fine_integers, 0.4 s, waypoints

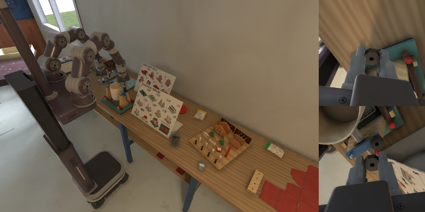R 449 -47 213, -1 0 -100, 92 -39 -1, 22. L 447 273 148, -1 1 -100, 82 -57 -1, 22. Base. Camera -217 -1008 993, 57 49 -65, 65 -76 0
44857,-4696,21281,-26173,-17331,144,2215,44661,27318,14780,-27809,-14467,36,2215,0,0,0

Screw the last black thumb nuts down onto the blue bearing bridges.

42651,-3984,21382,-18562,-25281,65,16,42853,23001,17355,-21566,-22818,41,0,-9,-1,2
